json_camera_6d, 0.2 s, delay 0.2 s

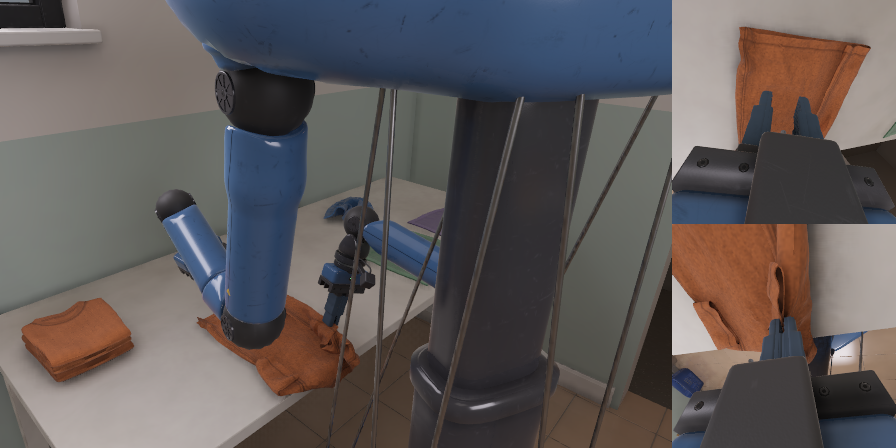R -11 208 1073, -29 94 20, 77 10 63, 3. L -266 139 1100, 22 76 61, 64 -58 50, 26. Base. Camera 1484, 2 -92 -40
{"right": {"position": [-0.011, 0.208, 1.073], "rotation": [-0.568, -0.335, 0.752, 0.771, 0.104, 0.628], "gripper": 0.003}, "left": {"position": [-0.266, 0.139, 1.100], "rotation": [-0.734, -0.285, 0.616, 0.644, -0.581, 0.497], "gripper": 0.026}, "base": [0.000, 0.000, 0.000]}

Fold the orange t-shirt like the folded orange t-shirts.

{"right": {"position": [0.009, 0.206, 1.088], "rotation": [-0.653, -0.311, 0.691, 0.660, 0.214, 0.720], "gripper": 0.006}, "left": {"position": [-0.266, 0.139, 1.100], "rotation": [-0.734, -0.285, 0.617, 0.644, -0.581, 0.498], "gripper": 0.026}, "base": [0.000, 0.000, 0.000]}
